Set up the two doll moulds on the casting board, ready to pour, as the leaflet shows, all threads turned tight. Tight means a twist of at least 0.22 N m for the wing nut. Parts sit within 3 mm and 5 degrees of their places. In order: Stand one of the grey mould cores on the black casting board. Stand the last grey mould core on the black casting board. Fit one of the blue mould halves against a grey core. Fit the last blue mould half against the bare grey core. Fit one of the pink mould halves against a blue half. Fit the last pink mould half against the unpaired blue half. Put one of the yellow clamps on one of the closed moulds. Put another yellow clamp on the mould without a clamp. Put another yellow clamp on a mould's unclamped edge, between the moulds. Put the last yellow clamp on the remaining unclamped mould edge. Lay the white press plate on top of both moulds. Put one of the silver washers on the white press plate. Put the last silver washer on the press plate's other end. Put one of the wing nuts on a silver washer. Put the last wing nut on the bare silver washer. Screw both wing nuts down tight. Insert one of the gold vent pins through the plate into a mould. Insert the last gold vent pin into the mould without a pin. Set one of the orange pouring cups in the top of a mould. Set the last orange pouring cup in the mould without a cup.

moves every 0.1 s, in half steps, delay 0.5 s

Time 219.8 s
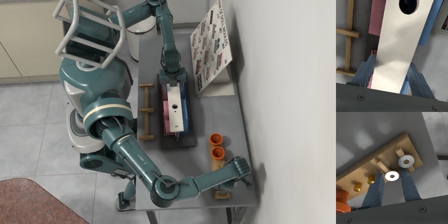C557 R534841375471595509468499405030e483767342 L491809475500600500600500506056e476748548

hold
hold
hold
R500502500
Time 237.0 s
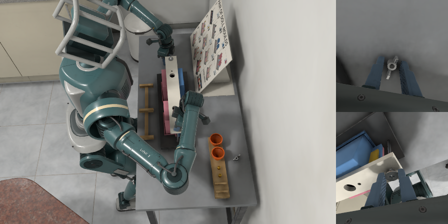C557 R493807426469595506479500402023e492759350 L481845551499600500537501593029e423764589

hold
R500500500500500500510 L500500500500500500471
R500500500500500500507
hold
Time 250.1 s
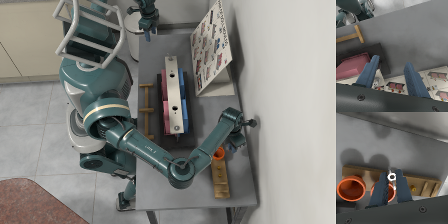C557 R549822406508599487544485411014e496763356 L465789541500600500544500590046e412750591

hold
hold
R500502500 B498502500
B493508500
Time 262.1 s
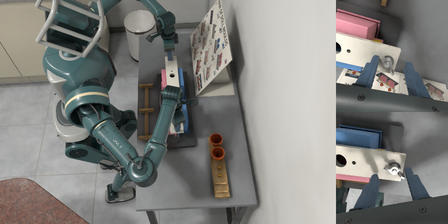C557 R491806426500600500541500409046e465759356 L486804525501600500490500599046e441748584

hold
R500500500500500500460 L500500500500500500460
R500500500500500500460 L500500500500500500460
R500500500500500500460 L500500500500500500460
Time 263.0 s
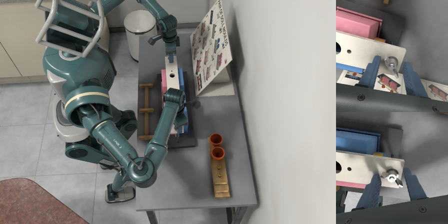C557 R493809426500600500542500409037e465760356 L488808524500600500490500599036e443750583

R500500500500516500500 L500500500500516500500
R500500500499544502500e501494498 L500500500499544502500
R500500500499566502500 L500500500499566502500
R500500500500574500500 L500500500500574500500
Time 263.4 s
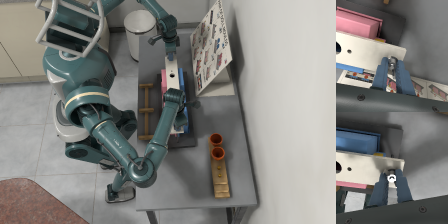C557 R493809426500600500542500409014e465760356 L488808524500600500490500599014e443750583

R500500500500574500500 L500500500498574499500
R500500500500574500500 L500500500500574500500
R499500502500572500500 L500500500500572500500
R499500502500566500500 L500500500500566500500e501500498
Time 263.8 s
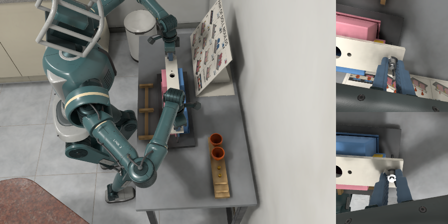C557 R493809426500600500529500404014e465760357 L488808524500600500503500600014e443750583

R499500502500562500500 L500500500500562500500
R500500500500560500500 L500500500500560500500
R500500500500560500500e498494496 L500500500500560500500
R500500500500562500500 L500500500500562500500
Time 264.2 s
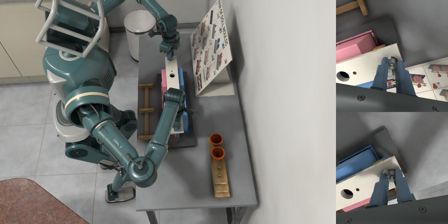C557 R493809426500600500476500403014e466760357 L488808524500600500553500585014e443751583

R500500500500562500500 L500500500500562500500
R500500500500562500500 L500500500500562500500
R500500500501550498500 L500500500500550500500
R500500500501528498500 L500500500500528500500
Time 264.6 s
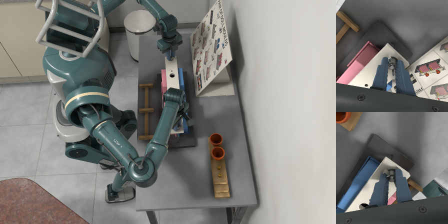C557 R493809426500600499435499424014e466760357 L488808524500600500585500552014e443752583

R500500500500510500500
hold
hold
R500498500500502500519 L500500500500502500540
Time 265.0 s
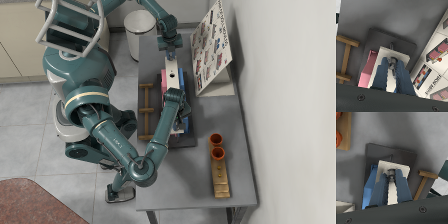C557 R493809426500600499410499457014e466760357 L488808524500600500599500512014e443752583

L500498500500502500540
L500496500500502500540
R500496500500502500500 L500494500500502500540
R500486500 L499488502500500500540
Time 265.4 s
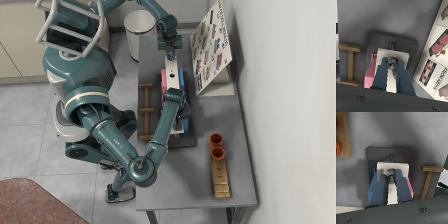C557 R493809426500600499406500467014e466760357 L488808524500600500600500501014e443752583

R500470500 L494476508500500500534
R500442500 L474462525500498500500
R504422495500498500500 L455452545e448474540
R525444476 L434454564
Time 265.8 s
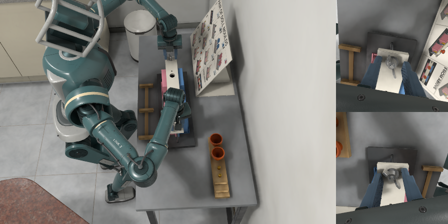C557 R493809426500600499405500468033e466760357 L488807524500600500600500500041e443752583

R547488453 L422464576
R565532437500502500500 L418470580
R570560434 L420472581
R570572434498502499500e485512487 L423472577
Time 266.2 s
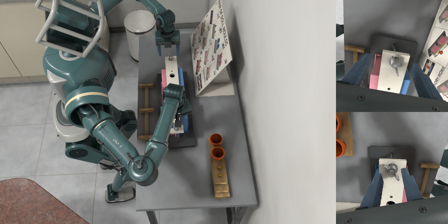C557 R494800426500600500405500468033e466758357 L484801527500600500600500501077e441750585

R570574434498502499500 L430476569
R570574434 L448482550
R569576432500504500500 L468488533
R570574434 L486494514
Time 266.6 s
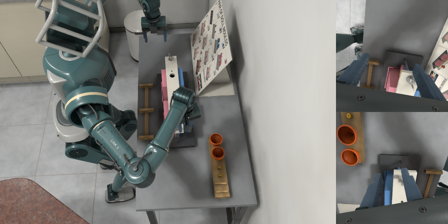C557 R504799416500600500405500468033e463757355 L468794542501600500600499501080e422748597

R570574434
R567570438500502497500
R560564443
R543550460
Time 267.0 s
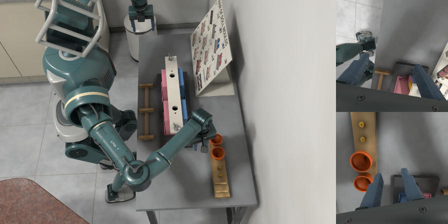C557 R520816400499600499405499470033e462761354 L455789555501600499600499501080e400750604

R526534478
R512518492
hold
hold
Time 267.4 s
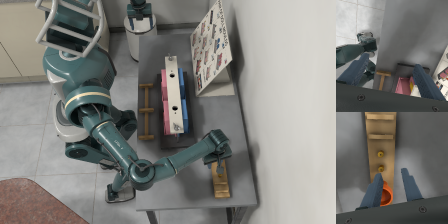C557 R532829389500600499404499471033e464764356 L454789556500600500600500501080e399750604

hold
R500512500500500500492
R500524500
R500532500
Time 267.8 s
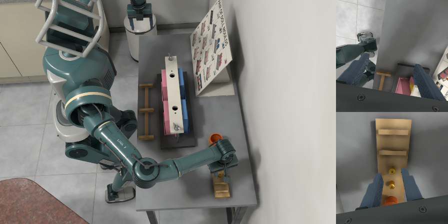C557 R537835384500600499404500471033e467767359 L454789556500600500600500501080e399750604

R500528500
R500518500
hold
hold
R500500500
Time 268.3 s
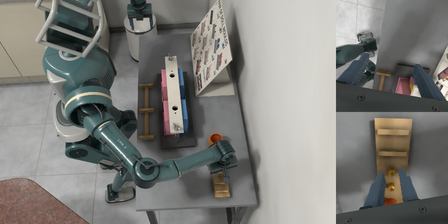C557 R537838384500600499404500471025e467768359 L454789556500600500600500501080e400750604

R500500500500500500474
hold
hold
hold
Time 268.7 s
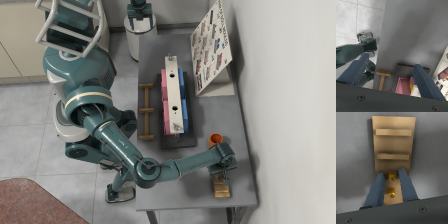C557 R537841384500600499404500471025e468769360 L454789556500600500600500501080e400750604

hold
hold
hold
hold
R500486500
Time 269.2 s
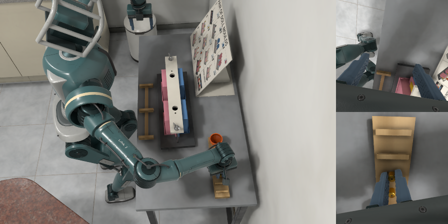C557 R537842384500600499404500471012e468769360 L454789556500600500600500501080e400750604

R500468500
R499436502
R495412506
R477406531e492468488
R458420556e486470486
R442436576
R436448587
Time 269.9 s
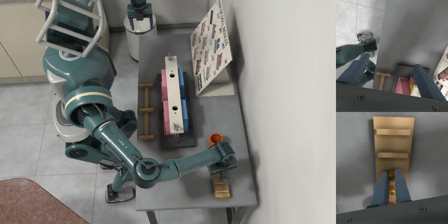C557 R537839384500600499404500471011e467768359 L454789556500600500600500501080e400750604

R433454590499498502500
R433456593
R432456594
R433456593
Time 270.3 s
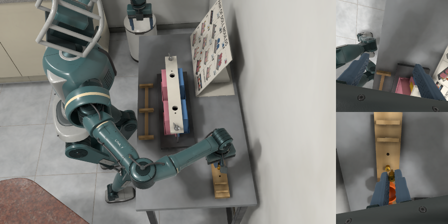C557 R532821390501600499404500471011e465762356 L454789556500600500600500501080e400750604

R433456590502498501500
R432454592e536480535 Le500500500
R433454593e543478546
R436462590e543478549
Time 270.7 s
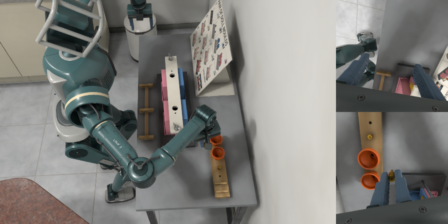C557 R519811409501600498404500471011e465760356 L454789556500600500600500501080e400750604

R445492576502498501500
R457524558
R476540532
R491536511
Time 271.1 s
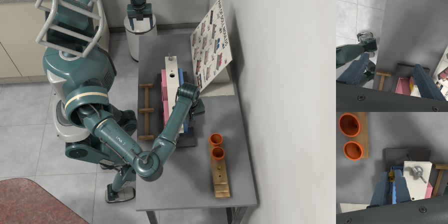C557 R505801428501600499405500470011e471757362 L454789556500600500600500501080e400750604

R500522500
hold
hold
hold
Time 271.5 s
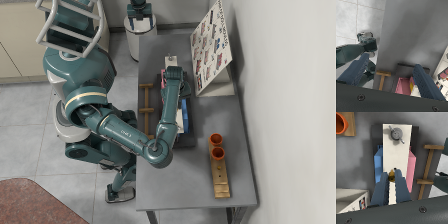C557 R493800445500600499405500469011e480756372 L454789556500600500600500501080e400751604

hold
R500500500
R500502500
R500504500
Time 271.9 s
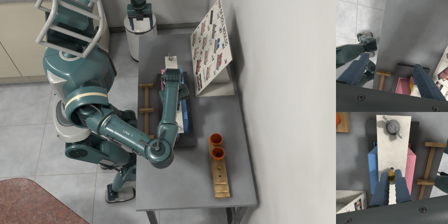C557 R492804445500600499405500469011e479757372 L454789556500600500600500501080e400751604

R500506500
R500506500
R500506500
R500506500
R500508500
R500510500
R500512500
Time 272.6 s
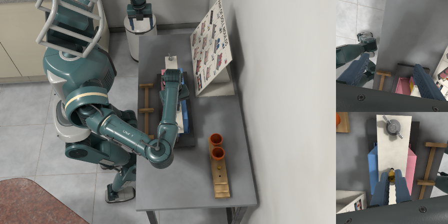C557 R492804445500600499405500469011e479758372 L454789556500600500600500501080e400751604

R500512500
R500510500
R500510500
R500510500
